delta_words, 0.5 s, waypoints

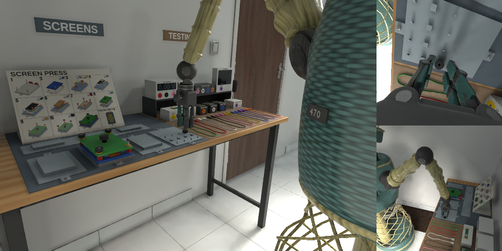R -4 303 1038, 0 100 0, -66 0 75, 30. Base. Camera 349, 1 29 96, 100 -3 0

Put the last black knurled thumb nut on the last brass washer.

R left 1 down 25 near 1 tipaway 0 B500500500
